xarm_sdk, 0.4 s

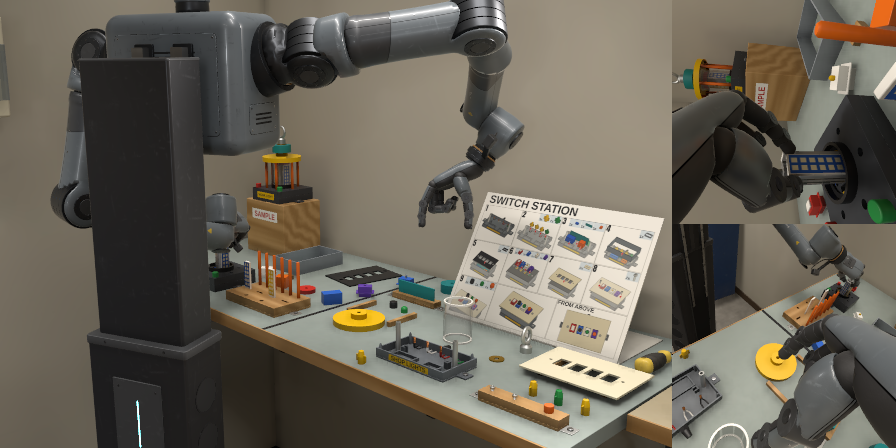R 353 -394 243, -31 -5 -95, 0 100 -5, 53, tips 17 -1 124, 28 94 125, 6 44 75, -13 40 66. L 474 229 107, 28 67 -68, -96 22 -18, 11, tips 16 -27 123, 25 -66 125, 6 -45 63, -14 -43 56. Base. Camera -1151 -834 581, 89 41 -21, 42 -91 -1
right.set_servo_cartesian([352.9, -393.8, 242.8, -176.7, -18.3, 178.9])
right.set_gripper_position(474)
right.move_thumb(16.9, -1.1, 123.7)
right.move_index(27.9, 93.8, 125.2)
right.move_middle(5.6, 43.9, 75.0)
right.move_ring(-13.1, 40.3, 66.4)
left.set_servo_cartesian([473.9, 229.0, 106.9, -165.1, 44.9, -92.3])
left.set_gripper_position(101)
left.move_thumb(16.5, -27.5, 123.4)
left.move_index(25.2, -65.9, 124.8)
left.move_middle(5.6, -45.0, 63.4)
left.move_ring(-13.6, -43.0, 56.4)
base.move(0.0, 0.0, 0.0)

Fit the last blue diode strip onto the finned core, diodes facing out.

right.set_servo_cartesian([352.9, -393.8, 242.8, -176.8, -18.3, 178.9])
right.move_thumb(17.0, -1.3, 123.7)
right.move_index(27.7, 94.1, 125.2)
right.move_middle(5.6, 44.0, 75.0)
right.move_ring(-13.2, 40.3, 66.5)
left.set_servo_cartesian([473.5, 228.6, 117.1, -165.2, 44.6, -91.9])
left.set_gripper_position(122)
left.move_thumb(16.5, -25.2, 123.4)
left.move_index(25.2, -67.3, 124.8)
left.move_middle(5.6, -44.5, 70.8)
left.move_ring(-13.5, -39.8, 64.2)
